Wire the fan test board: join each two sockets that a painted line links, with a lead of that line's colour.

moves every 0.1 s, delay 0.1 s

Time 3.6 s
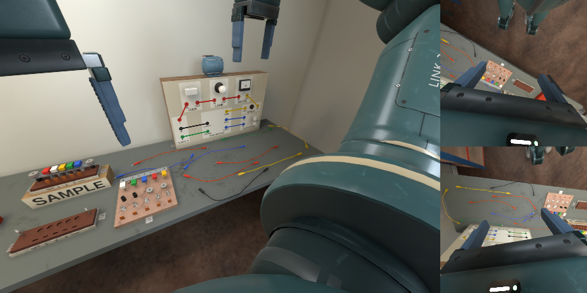C535 R520508363500600500427500431110e569488318 L457525281500600500428500431110e410484224 E456535

hold
B503498496
B510493485
B520486470
B530478455
B538472443
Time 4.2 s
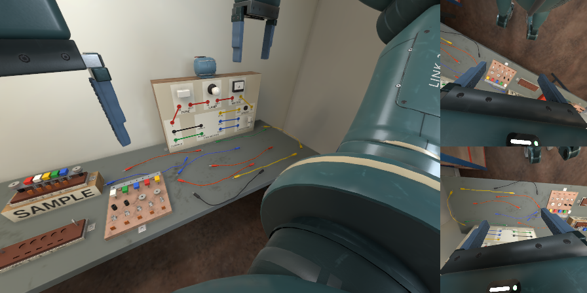C534 R520508363500600500427500431110e569488319 L457525281500600500428500431110e410484224 E456535

B544467434
B547464428
B548463426
B547464428
B544467433
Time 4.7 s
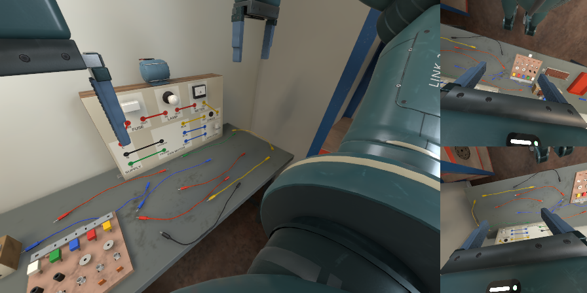C535 R520508363500600500427500431110e569488318 L457525281500600500428500431110e410484223 E456535

B538471441
B531476452
B522483466
B513491481
hold
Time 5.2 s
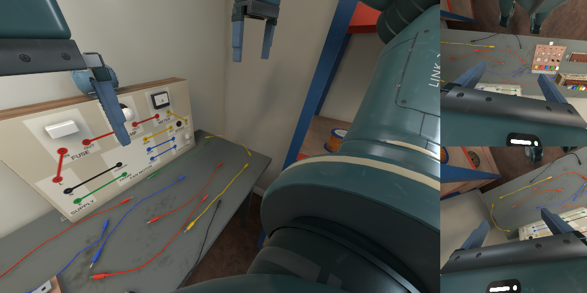C535 R520509363500600500427500431110e569488318 L457525281500600499428499431110e410484223 E456535

hold
hold
hold
hold
hold
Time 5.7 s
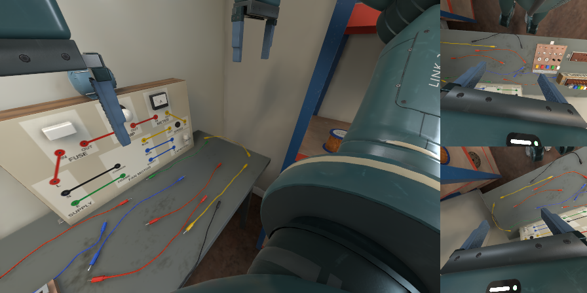C534 R520508363500600500427500431110e569488318 L457525281500600500428500431110e410484224 E456535

hold
hold
R503502501500501500500
R509505503501503501500
R516509505501506501500
R521513506501508501500
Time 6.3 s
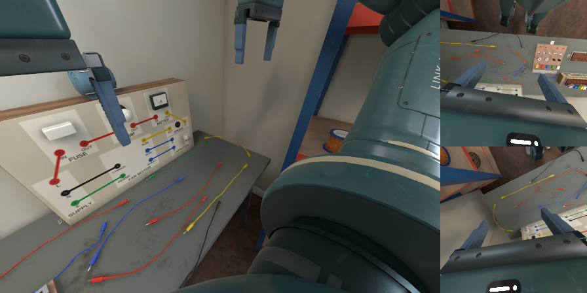C535 R523510364499600501424500435110e573490318 L457525281500600500428500431110e410484224 E456535

R524518507501509502500
R526524507501510503500e526521498
R525530507501511503500e527526498
R522536506500511503500e527532501
R515541506500510504500e524538504
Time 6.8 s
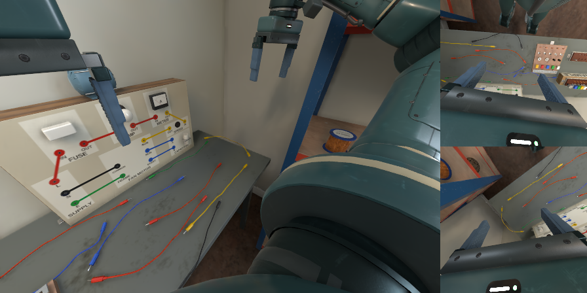C534 R536524368495600503413497450110e586503318 L457525281500600500428500431110e410484224 E456535

R507544505501508505500e521544507
R496545503501506505500e515546510
R484544500502503505500
R472542498503501506500e501545515
R462536495504499507500e493544519
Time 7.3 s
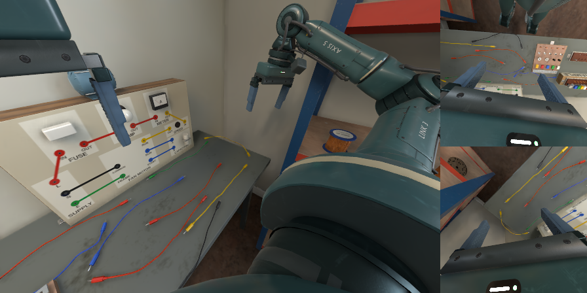C535 R529550369484598508410488458110e593528324 L457526281500600500428500431110e410484224 E456535

R453529491505496507500e486541521
R447521487506494507500e481537522
R445514483507493508500e476530522 Le499498500
R445506480508493508500e474522521
R447500477509492508500e470515520
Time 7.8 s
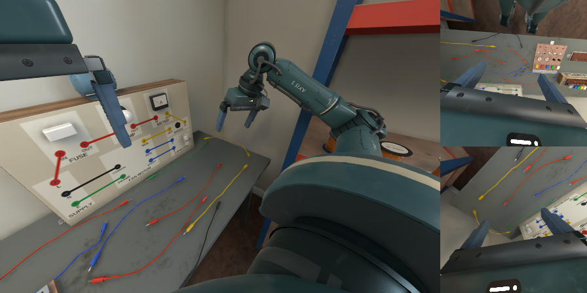C535 R501559360469594518417483446110e582546335 L457525281500600500428500431110e410484224 E456535

R451496476509492508500e470512518
R458494477508492507500e473506515
R466493478507493506500e477502512
R473493481506494506500e482499508
R480494485504495504500e488499506
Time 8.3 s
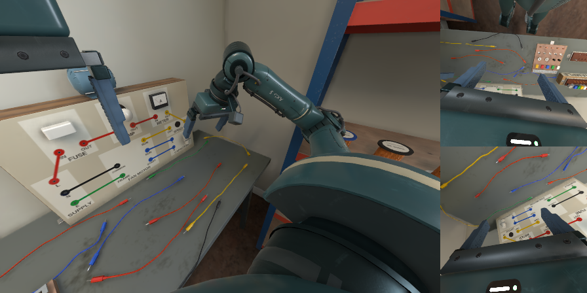C535 R481555349456586525427483434110e568549343 L457525281500600500428500431110e410484224 E456535

R488497490503497503500e491499503
R495499495
R499500499
hold
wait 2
E510500
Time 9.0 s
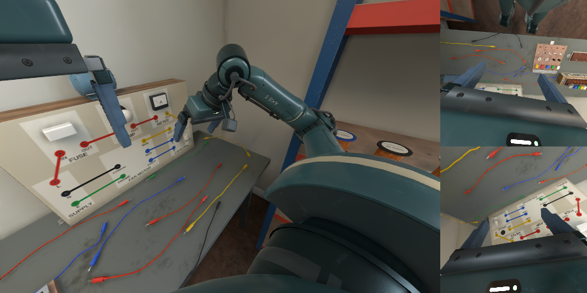C535 R479555347454585526429483432110e566550344 L457526281500600500428500431110e410484224 E456535

E535500
E568500
E593499
E600499
E585499
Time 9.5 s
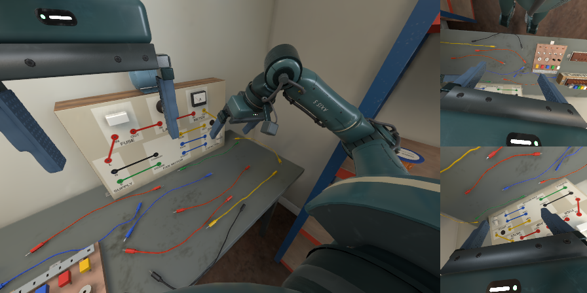C534 R519555347466585540410483459110e600550315 L476526292500600500409500459110e412484253 E475535

E554500
hold
hold
hold
hold
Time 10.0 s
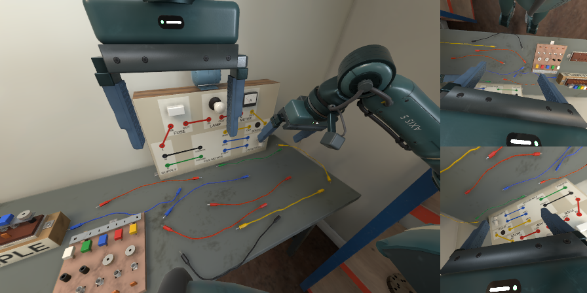C534 R540555341474585545404483477110e614550295 L488526295500600500403500476110e418484268 E486535

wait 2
R499501502500500500460 L498501500500500500460
R498504504500499500460 L495503501501500500460
R496510510500499499460 L486509503503500500460
R494517518500499498460 L476516505505500500460
R490526528501498498460 L463523507507499499460
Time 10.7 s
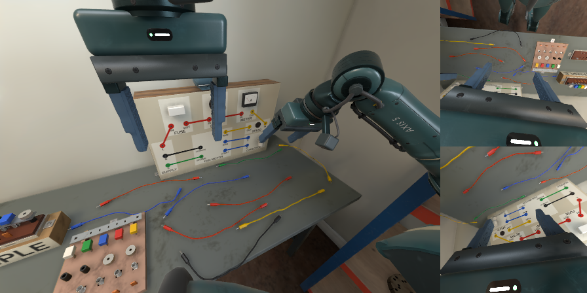C534 R539560345474586545404484476081e612552296 L482530296500600504403501476079e412486267 E486535

R487533535502497498460 L454529509509499499460
R485538538502497497460 L448532509511499499460e450523477
R485539540502497497460 L446533509511499499460e451526473
R485539541502497497466 L445533510511499499468e452531471
R485540542502497497500 L445534510511499500500e455535469
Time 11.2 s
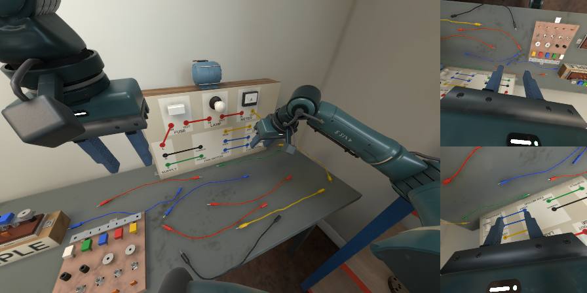C534 R531581367476586546405490469030e603561303 L452548301502597525403508476029e386498256 E486535

R484540542502497497500 L445535510511499500500e459539465
R485540542502497497500 L445534510511499499500e463542461
R485540542503497497500 L445534510511499499500e468544457
R485541541503497497500 L446533510511499500500
R486542538502497497500 L450531509510499500500
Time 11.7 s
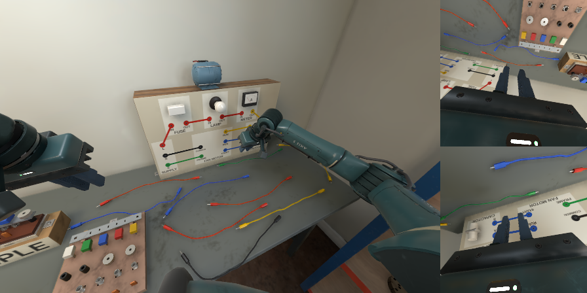C534 R523603389479586547407497464019e589569311 L423566307503590544404514477020e367521234 E486535

R487541534502497498500 L455527508509498500500
R490535526502498499500 L465521506507499500500
R494528518502499499500 L477514504505499500500
R497517510 L488507502
R499509504 L495502501501500500500
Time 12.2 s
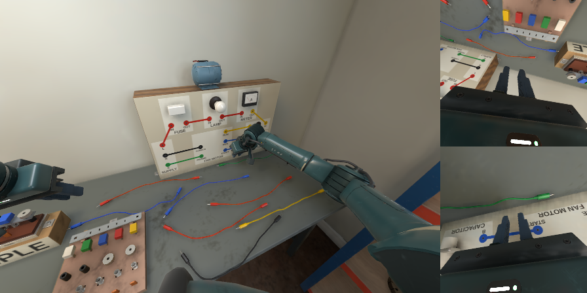C534 R519618399479585548408500461019e578573314 L409575309503585552404517477020e364534220 E486535

R500503502
L500500500
hold
hold
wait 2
R500502502
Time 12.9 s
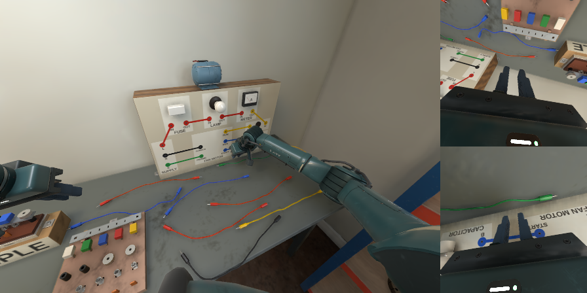C534 R519619400479585549408500461019e577574314 L409575309503585552404517477020e364534219 E486535

R500504504
R499510507
R498515509
R499518506
R500517502
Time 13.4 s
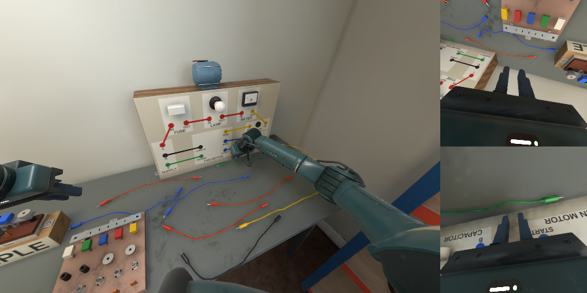C534 R519624403479585548408500461019e574575315 L409575309503585552404517477020e364534219 E486535

R501513500
R501507499
R503503493
R506501485
R511500474
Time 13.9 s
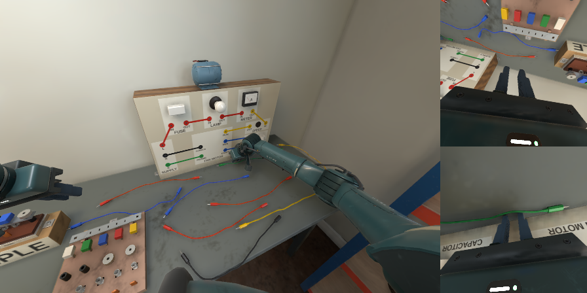C534 R520628400479585549408500461019e576577313 L409575309503585552404517477020e364534219 E486535

R515500467
R515500467
R513499471
R508494480
R504488490
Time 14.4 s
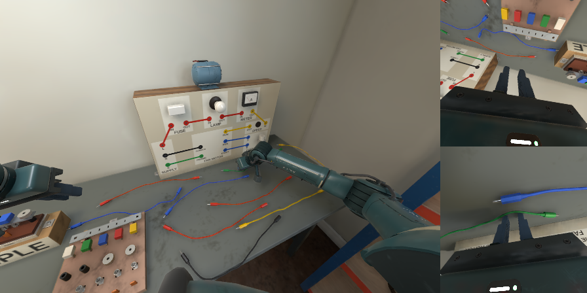C534 R527627385479585549408500461019e591577305 L409575309503585552404517477020e363534219 E486535

R502480496
R501475499
R500479500
R499487500
R500495500
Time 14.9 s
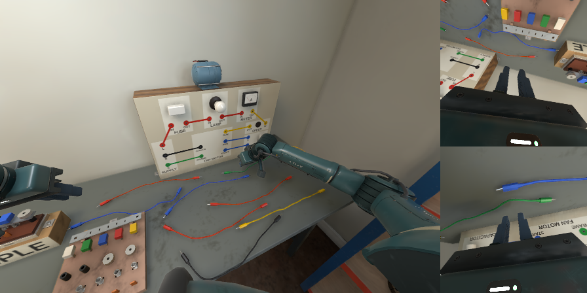C534 R527617384479585549408500461019e594573306 L409575309503585552404517477020e364534219 E486535

hold
hold
hold
R500500500500501500500
R500500500500503500500
R500500498499508500500e496505500
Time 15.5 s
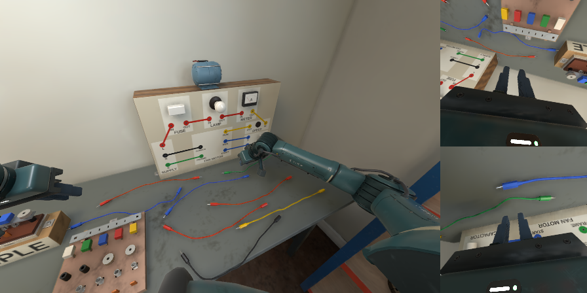C534 R528617384481585549407500464019e593573306 L409575309503585552404517477020e364534219 E486535

R500499496499513499500
R500499495499519499500
R501499494499525500500 L500499500
R501499493498529500500
R502499493498530500500
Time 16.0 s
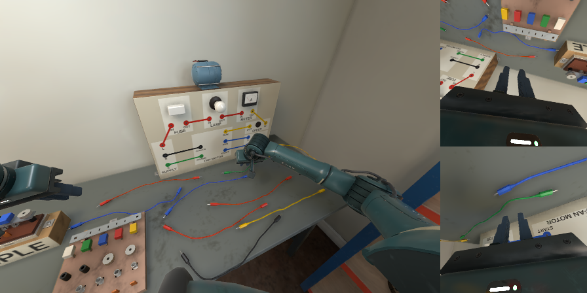C534 R528616381500586551400500500019e587576308 L409574309503585552404517477020e363534219 E486535

R502499494498530500500 L500499500
R502499493498530500500
R501499493498530501500e481493512
R501499493499530501500e484483515
R501498493499530501500e485479516 L500499500
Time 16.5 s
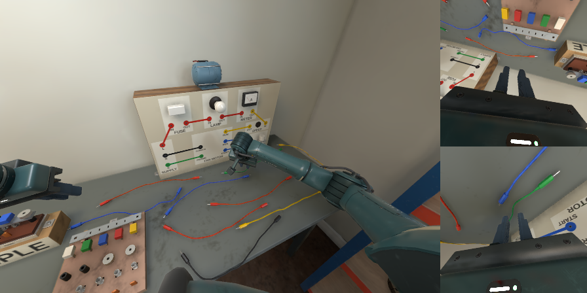C534 R529616377525588541415500553019e577575314 L409574309503585552404517477020e364534220 E486535

R501499492498530501500e484480515
R502501492498530501500e485480513
R501503493499529501500e485481511 L500499500
R501506494499525501500e486487508
R500509495499521501500 L500499500
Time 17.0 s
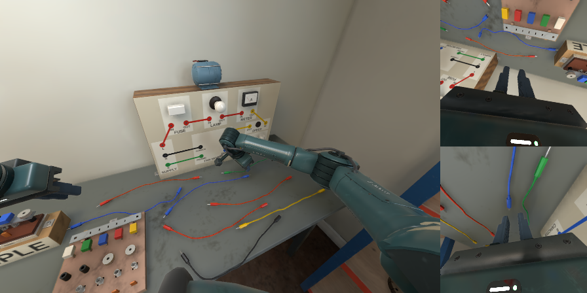C534 R529617373541589521453500588019e569565320 L409574309503585552404517477020e364534220 E486535

R501511497500514501500
R500510498500508501500
R500507499
R500504499500501500500
hold
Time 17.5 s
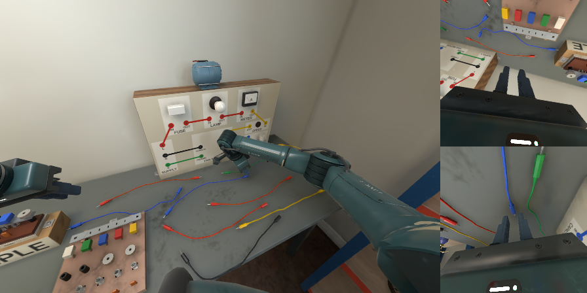C534 R529621372543589515467500594019e567567320 L409574309503585552404517477020e364534220 E486535

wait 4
R500501501
R501504501
R502509501500501500500
R503513501
R501514501500501500500
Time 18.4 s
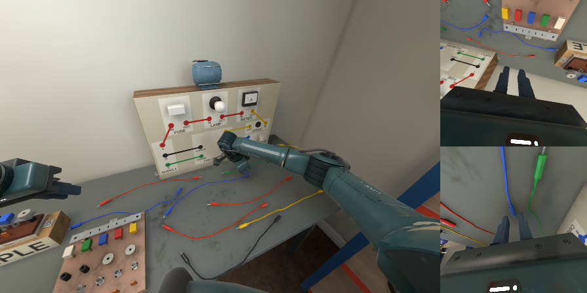C534 R530624373543589515468500595019e566568320 L409574309503585552404517477020e364534220 E486535

R500514500
R500510500
R500506500500500501481
hold
hold
